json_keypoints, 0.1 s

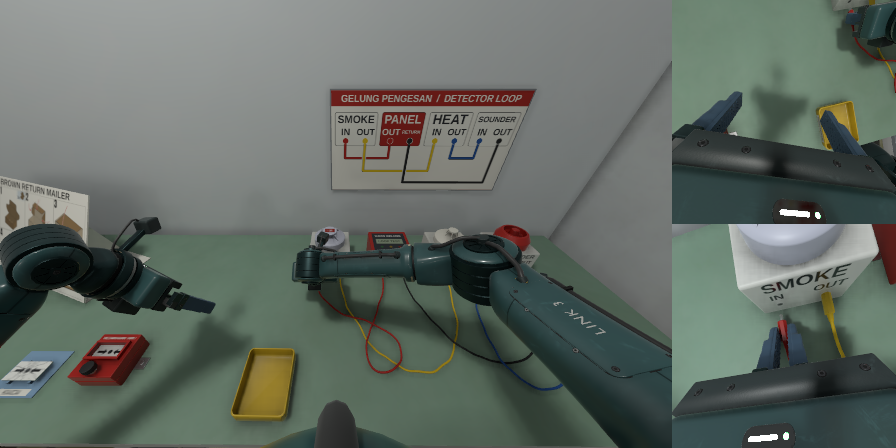R 571 53 37, 60 0 -80, 0 -100 0, 12. L 396 294 176, 42 -19 -89, -43 -90 0, 110. Base. Head 0 35. Camera 117 0 541, 82 0 -57, 0 -100 0
{"right": {"points": [499.5, 52.6, 133.7, 570.9, 69.0, 37.3, 570.9, 37.2, 37.2]}, "left": {"points": [346.2, 317.7, 282.7, 368.4, 235.6, 176.0, 424.1, 353.1, 176.4]}, "base": [0.0, 0.0, 0.000], "head": [0.001, 0.609]}

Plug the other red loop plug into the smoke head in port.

{"right": {"points": [510.5, 49.6, 133.7, 581.9, 60.1, 37.3, 581.9, 40.1, 37.2]}, "head": [0.003, 0.609]}
